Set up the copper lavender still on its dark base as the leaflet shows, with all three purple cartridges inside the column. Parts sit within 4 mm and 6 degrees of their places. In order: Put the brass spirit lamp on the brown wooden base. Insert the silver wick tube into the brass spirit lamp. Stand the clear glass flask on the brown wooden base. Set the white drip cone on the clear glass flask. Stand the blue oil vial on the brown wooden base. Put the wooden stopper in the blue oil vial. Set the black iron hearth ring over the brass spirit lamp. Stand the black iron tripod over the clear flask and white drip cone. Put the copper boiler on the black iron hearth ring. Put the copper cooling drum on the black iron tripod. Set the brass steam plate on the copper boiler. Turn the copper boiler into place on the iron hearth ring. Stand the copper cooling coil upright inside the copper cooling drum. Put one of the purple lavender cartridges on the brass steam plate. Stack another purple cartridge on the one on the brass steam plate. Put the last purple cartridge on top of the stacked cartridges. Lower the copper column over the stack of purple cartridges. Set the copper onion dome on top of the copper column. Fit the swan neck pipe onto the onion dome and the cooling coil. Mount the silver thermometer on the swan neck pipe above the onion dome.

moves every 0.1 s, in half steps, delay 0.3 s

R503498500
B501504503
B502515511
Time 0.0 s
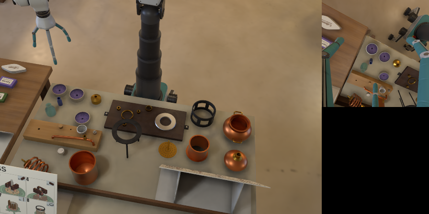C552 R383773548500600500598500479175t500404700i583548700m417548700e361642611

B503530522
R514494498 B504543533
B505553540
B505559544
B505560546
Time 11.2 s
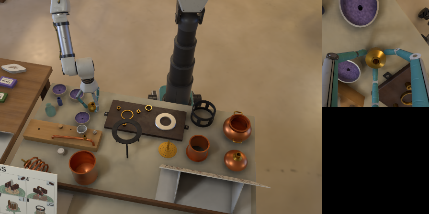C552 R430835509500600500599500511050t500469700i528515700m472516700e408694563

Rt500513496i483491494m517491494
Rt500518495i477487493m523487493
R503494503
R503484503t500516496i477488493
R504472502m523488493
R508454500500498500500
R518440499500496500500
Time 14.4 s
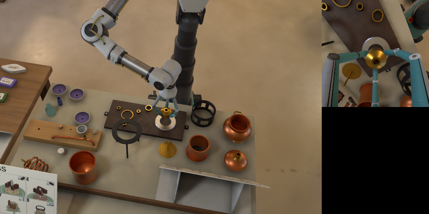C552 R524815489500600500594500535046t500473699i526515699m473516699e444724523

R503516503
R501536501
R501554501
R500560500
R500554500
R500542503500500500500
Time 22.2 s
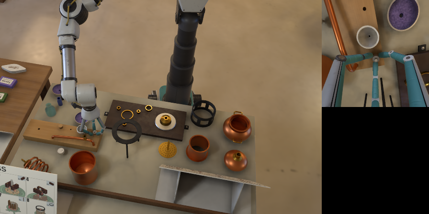C552 R439828464500600500578500563017t500487700i514508699m486508699e422709539

Rt500510495i485492494m514492494
hold
R503488503
R503476503t500509497
R501466501m514493495
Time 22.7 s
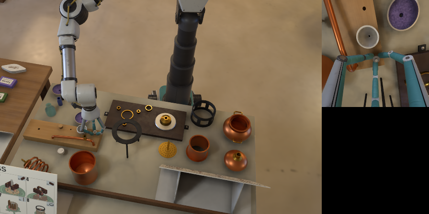C552 R439828464500600500578500563013t500490699i512507699m487507699e422709539

R501458501
R503450503
R506440503
R508422503
R517406506
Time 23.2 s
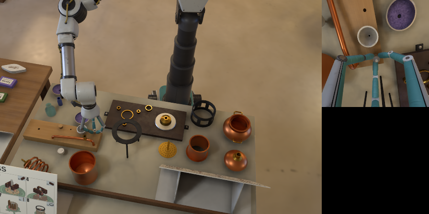C552 R439824464500600500578500563013t500490698i512507699m487507699e421707540

R535392511
R556384519
R584394528
R609412534
R628444539
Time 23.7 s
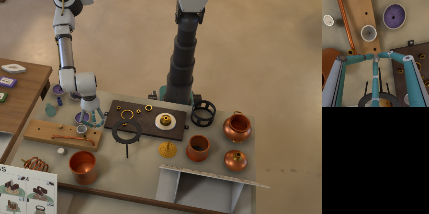C552 R441809465500600500578501563013t500490698i512507699m487507699e417700543

R640470541i485494495m515493495e514508474
R646494544
R647512545
R647524545
R647532545
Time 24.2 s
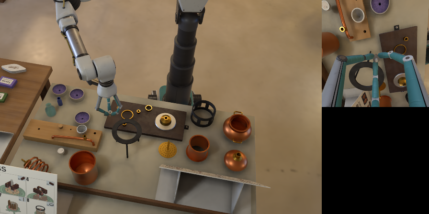C552 R464794472500600500578501563013t500490698i512508699m487507699e416697541

R646536544
R646538544
R642538542
R637536541t500508498i486493495m516493494e571556450
R625534539
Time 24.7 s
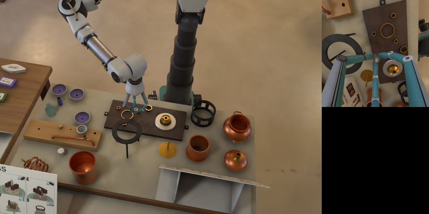C552 R490799479500600500578500563013t500490698i512508699m487508699e424705533

R609530534
R590524528
R570518522
R545510513
hold
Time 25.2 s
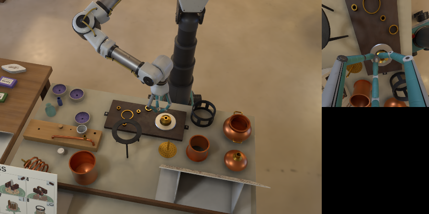C552 R518807487500600500578500563013t500490699i512508699m487508699e440718522

R510500505
hold
hold
Ri485493495m517494494
R501500501
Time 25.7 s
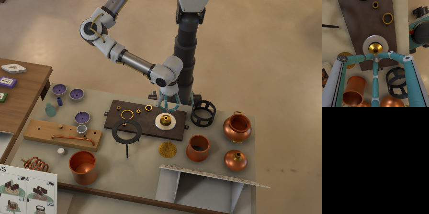C552 R525809489500600500578500563013t500490699i512508699m487508699e444721520

R500514500499500499500
R499530499499500496500
R499544499500500494500
R497548500500500494500
R499542501
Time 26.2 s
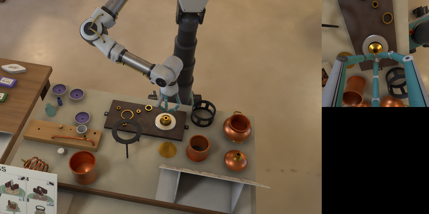C552 R525810489500600500578500563013t500491699i512508699m488509699e444721521

R501532501500500497500
R501522501
R501518501
R501516501
R501518501t500507498i484494494m516493494
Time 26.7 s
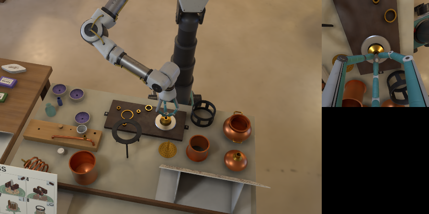C552 R525818488503600500578498563013t500491699i512508699m488509699e444724523

R501520501
R501522501
R501516501
hold
hold
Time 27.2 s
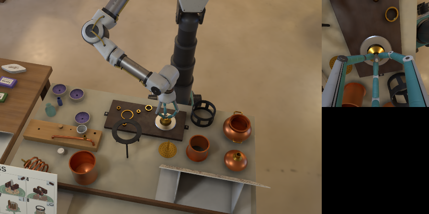C552 R525823488504600500578497563013t500491699i512508699m488508699e445726524

hold
Rt500503499i492497497m508497497
Rt500499500i500500501m500500501
Ri501500500m499500500
Rt500498500i501501500m499501500
Rt500498500i501501500m499501500
Rt500497500i502501500m498501500
Rt500490500i508504500m493504500
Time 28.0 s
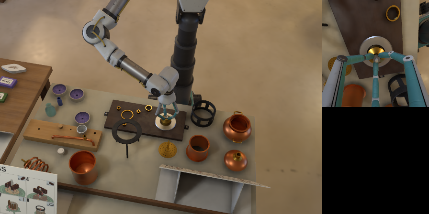C552 R525824488504600500578497563016t500489699i514509699m486509700e445726524

Rt500490500i509504500m493503500
Rt500493500i505502500m496501500
Ri500499500
R501490501i498499500
R501476501
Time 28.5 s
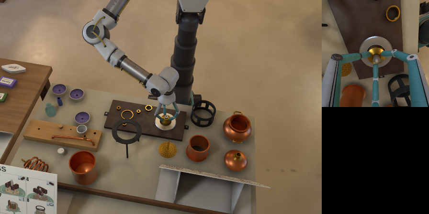C552 R525825488504600500578497563036t500477699i522513699m479512700e445726524

R500454503t500493500i505503500m495503500
R497434503t500488500i510506500m490506500
R479420504t500485500i513508500m487507500
R450414506e443446512
R416422507e424434530
R389438511501502501500
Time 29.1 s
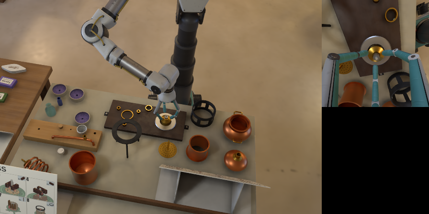C552 R525819488504600500578497563048t500469699i526515699m474515700e443724524

R372454510
R362468511
R360478511500502503500
R357484511
R358490513
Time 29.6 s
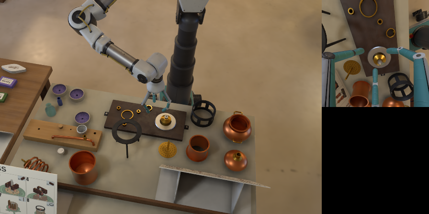C552 R508805489503600500578498562067t500460699i534520699m465520700e430712530

R358494513
R355498513
R355500510499502501500
R355504513
R357506511
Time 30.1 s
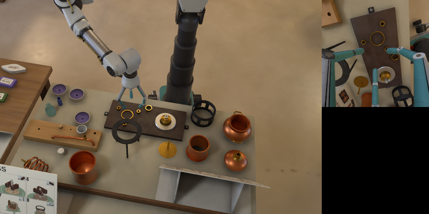C552 R480803492502600500579498562067t500460699i534520699m465520700e415699546

R357506511
R355506510500502503500
R357506511
R357508511
R355508513
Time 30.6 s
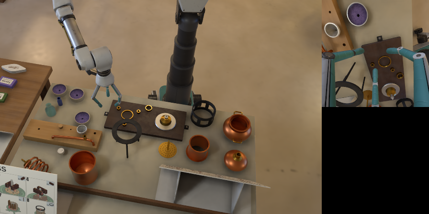C552 R448804494502600500579499561067t500460699i534520699m465520700e407686561

R355508513499502501500
R355508513
R357506511
R357506511500502503500
R360506511
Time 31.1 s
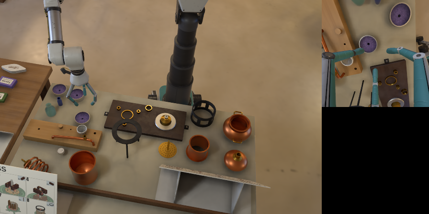C552 R422806495501600500580499560067t500460699i535520699m465520700e406680566

R368506512
R381506511
R401504508497502503500
R419502507
R445500505
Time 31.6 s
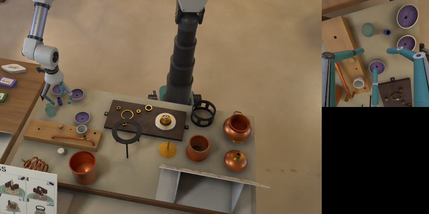C552 R394808498501600501580499559067t500460699i535520699m465520700e406680567

R470498503
R489498502
hold
hold
hold
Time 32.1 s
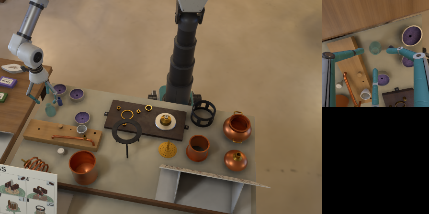C552 R378809498500600500581500559067t500460699i535520699m465520700e406683566

R503514503
R503534503
R504558502e512550469
R501574501
R503582500
R501580501501500501500
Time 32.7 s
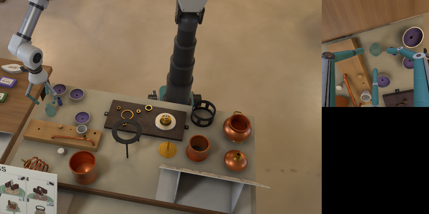C552 R378812499500600500581500559067t500460699i535520699m465520700e406684566

R503568503
R503554503
R503532503
R503516503
hold
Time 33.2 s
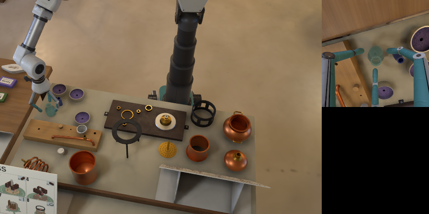C552 R378827498500600500581500559067t500460699i535520699m465520700e410695560

hold
hold
hold
hold
hold
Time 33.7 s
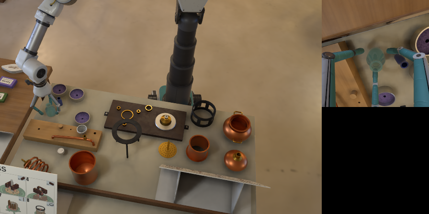C552 R378832499500600500581500559067t500460699i535520699m465520700e411699558

R504494502
hold
hold
R503494503
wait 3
Rt500502500i498498500m503499500
Rt500505500i496497500m505498500
Rm505498500
Rt500504500i496498500m505497500
Rt500504500i496498500m505497500
Rt500504500i496498500m505497500
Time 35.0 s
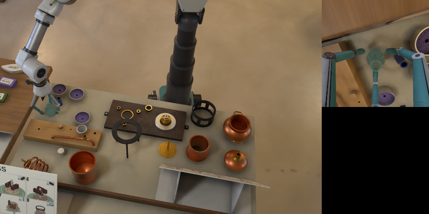C552 R378832499500600500581500559060t500463699i532518699m469518700e411699558

Rt500504500i496498500m505497500
Rt500504500i496498500m505497500
Rt500504500i496497500m501499500
Rt500501500i499499500m502499499
Rt500506499i491495498m510494497
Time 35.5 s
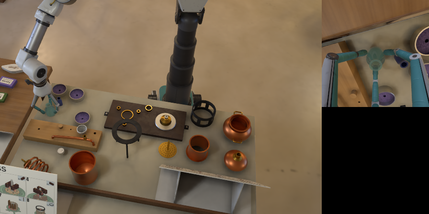C552 R378832499500600500581500559047t500470699i527515700m475514700e411699558

Rt500512497i483490495m518489494
R503494500t500517495i478488492m523487492
R504484502m522488493
R504470502i479488493
R508452503t500515496i479487493
R520438503500498500500
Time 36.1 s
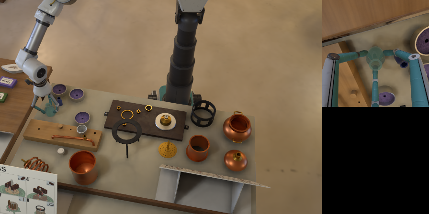C552 R378832499500600500581500559042t500472699i525515699m477513699e411699558

R541426503
R565424502
R593430500499498499500
R616440501
R633454501
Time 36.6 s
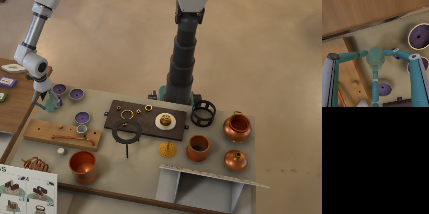C552 R382820498499600500581500559042t500472699i525515699m477513699e407688563

R641464501501498499500
R646474500
R646482500501498499500
R646488500
R647492502501498499500
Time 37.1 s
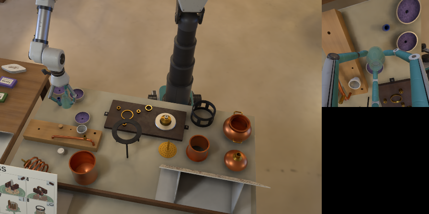C552 R407812498500600500580500560042t500472699i525515699m477513699e406680567

R649496500500498500500
R649498500500496500500
R646498500
R646498500
R642498499501498499500i480486493m522489493e520544451
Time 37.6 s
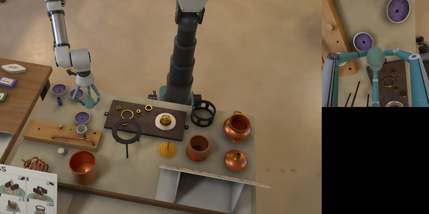C552 R436811498500600500579500561042t500472699i525515699m477513699e407684563

R637498500
R622496501
R606496502500498500500
R588498503
R569498501
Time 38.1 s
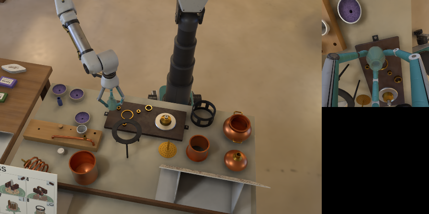C552 R463811497500600501578500562042t500472699i525514699m478514699e411694553

R545498501
hold
hold
hold
Ri478488493m520488493
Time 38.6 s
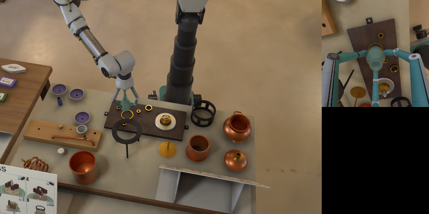C552 R476811497500600500578500563042t500472699i525514699m478514699e414699548

hold
hold
hold
hold
R501498501
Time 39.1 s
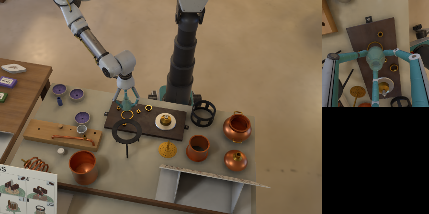C552 R476811497500600500578500563042t500472699i525515699m478513699e414699548

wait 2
R501514501
R503530500
R503546500
R503552500
R503552500
R501546501
R503534500499500499500
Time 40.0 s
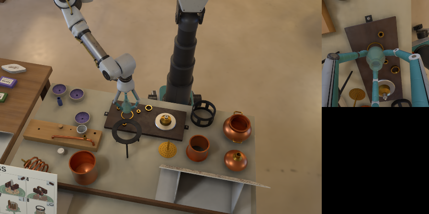C552 R476817497500600501578499563042t500472699i525515699m478513699e416702547

R501526501
R503518503
R501514501
R501512501
R501512501i479486492
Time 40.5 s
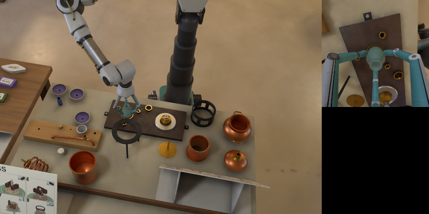C552 R476825497501600501578499563042t500472699i525515699m478513699e417706546

hold
R501504501
hold
hold
Rt500511497i484490495m516492495
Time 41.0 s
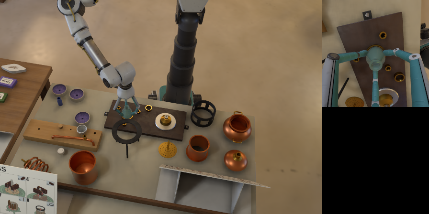C552 R476827496501600500578499563042t500472699i525514699m478513699e418707546

Rt500504499i494497499m505497499
Rt500499500i501500500m499500500
Rt500499500i501500500m499500500
Rt500498500i501500500m499501500
Rt500498500i501501500m498501500
Rt500494500i505503500m494503500
R503498503t500492501i507504500m491505500
hold
Rm496502500
R501496501t500499500
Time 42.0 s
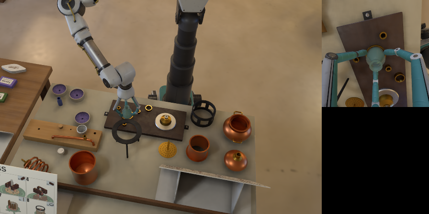C552 R476828496501600500578499563055t500466699i530518699m472517699e418707546

R501482501t500499500
R501466501
R501442501
R500422500
R489406494500502500500
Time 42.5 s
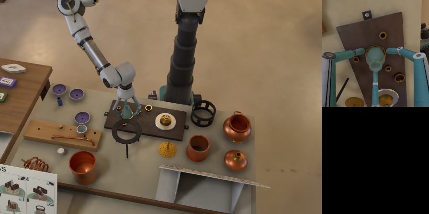C552 R476827496501600500578499563065t500461699i534520699m466520699e418707546

R472398485501506501500
R444414467501510501500
R417438449500512500500
R393466439500512500500
R383484431500512500500
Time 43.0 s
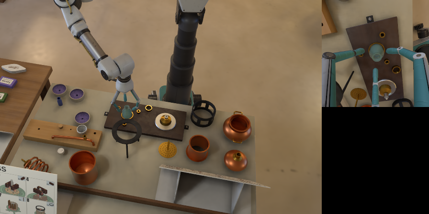C552 R474813495501600500578500562065t500461699i534520699m466520699e414700548

R379498430499514501500
R379506430499514501500e500494494
R379510430499514501500e505500487
R383512431499512501500
R393510436499512501500
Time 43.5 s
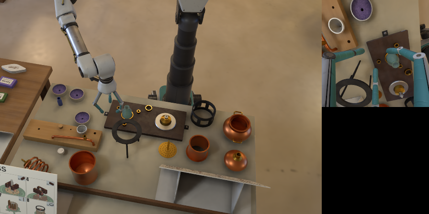C552 R452806482501600500584499555065t500461699i534520699m466520699e412694551

R407510445499510501500
R423506457499508501500
R442504467499508501500
R464502479
hold
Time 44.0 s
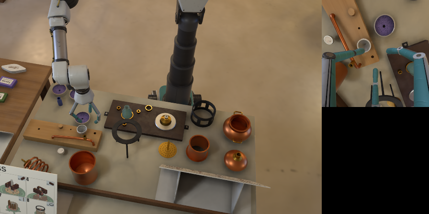C552 R432808470501600501588499548065t500461699i534520699m466520699e413695548

hold
R500496500499500501500
hold
hold
R503514503
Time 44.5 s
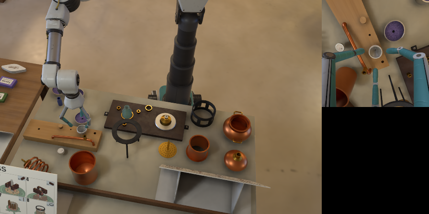C552 R424809465500600500589500545065t500461699i534520699m466520699e415697546

R503534503
R504554502
R504564502
R503562503
R503552503
R501532504
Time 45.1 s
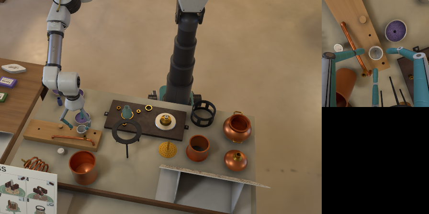C552 R424814465500600500589500545065t500461699i534520699m466520699e416699545

R503516503
hold
hold
hold
Rt500503500i498499500m502498500
